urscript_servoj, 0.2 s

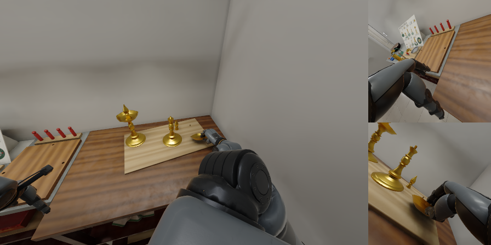R joints -47 -2 44 128 50 -23 -18, 206 -626 69, 45 -37 -82, 62 -53 58, 0, tips 17 42 122, 25 59 125, 6 57 125, -14 42 56. L joints 83 40 -75 87 -124 71 -110, 606 -19 159, 0 0 -100, -100 0 0, 96, tips 17 13 122, 29 -106 123, 6 -107 125, -18 -107 121. Torso joints 712. Base. Head -65 38. Camera 87 -80 620, 33 -72 -61, -91 -42 0
servoj([-0.8227, -0.0397, 0.7723, 2.2413, 0.8644, -0.4073, -0.3060]) # right
rq_move(255) # right
set_thumb([0.017, 0.042, 0.122]) # right
set_index([0.025, 0.059, 0.125]) # right
set_middle([0.006, 0.057, 0.125]) # right
set_ring([-0.014, 0.042, 0.056]) # right
servoj([1.4405, 0.7030, -1.3103, 1.5219, -2.1681, 1.2400, -1.9194]) # left
rq_move(0) # left
set_thumb([0.017, 0.013, 0.122]) # left
set_index([0.029, -0.106, 0.123]) # left
set_middle([0.006, -0.107, 0.125]) # left
set_ring([-0.018, -0.107, 0.121]) # left
set_torso([0.712])
set_base([0.000, 0.000, 0.0000])
set_head([-1.1348, 0.6585])

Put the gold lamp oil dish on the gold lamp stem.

servoj([-0.9425, 0.0434, 0.7651, 2.2840, 1.0821, -0.2988, -0.3892]) # right
set_thumb([0.022, 0.071, 0.106]) # right
set_index([0.023, 0.038, 0.116]) # right
set_middle([0.006, 0.039, 0.115]) # right
set_ring([-0.014, 0.043, 0.056]) # right
servoj([1.4400, 0.7042, -1.3098, 1.5202, -2.1669, 1.2382, -1.9217]) # left
set_base([0.000, 0.000, -0.0002])
